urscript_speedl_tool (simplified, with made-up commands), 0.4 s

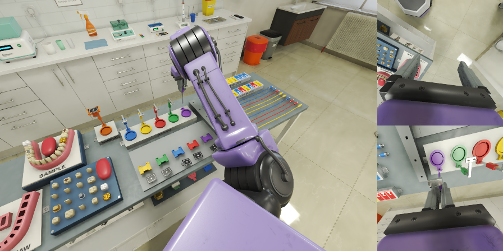R -35 479 684, -5 100 8, -86 0 -51, 12. L -533 306 -235, 0 100 0, -61 0 -80, 94. Base. Head -53 48. Camera 649, 0 75 66, 100 0 0

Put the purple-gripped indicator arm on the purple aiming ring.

right: speedl(in_tool([0.006, -0.002, 0.061, -0.01, -0.03, 0.00]), a=5)
right: rq_move(255)
left: speedl(in_tool([0.000, 0.000, 0.000, 0.00, 0.00, 0.00]), a=5)
left: rq_move(0)
set_base([0.000, 0.000, 0.000])
set_head([0.00, 0.00])
